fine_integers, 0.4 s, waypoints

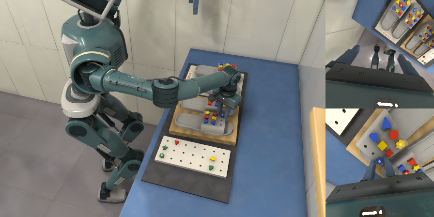R 564 -265 94, 0 0 -100, -66 75 0, 25. L 485 168 383, 0 0 -100, 0 -100 0, 110. Base. Camera 242 -1096 971, 5 71 -70, 100 -9 -1
56370,-26492,9425,11047,-29394,-42,2527,48541,16763,38273,31404,22,-5,11000,0,0,0

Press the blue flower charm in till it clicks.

56360,-26491,9997,11136,-29350,-2,2198,48532,16763,38285,31400,14,-3,11000,-14,15,0
